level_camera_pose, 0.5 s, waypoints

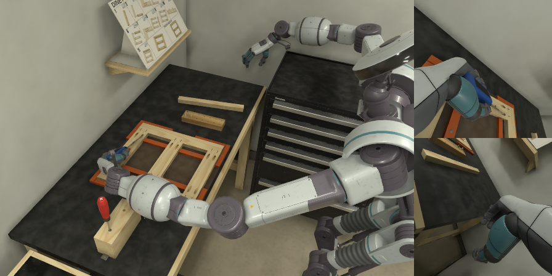R 302 1070 1857, -16 97 20, -95 -9 -30, 65, tips 21 15 153, 30 100 155, 6 100 155. L -337 1082 1112, 31 25 92, 89 -40 -20, 35, tips 20 -30 153, 29 -86 155, 7 -85 153. Base. Camera 1154, 2 66 75, 100 -3 0
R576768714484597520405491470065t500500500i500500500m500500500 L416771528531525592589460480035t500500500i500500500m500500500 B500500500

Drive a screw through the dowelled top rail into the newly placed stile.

R576768715484597520405491470065m500501500 L418772533532525591590460480020t502462487i501523493m500516494
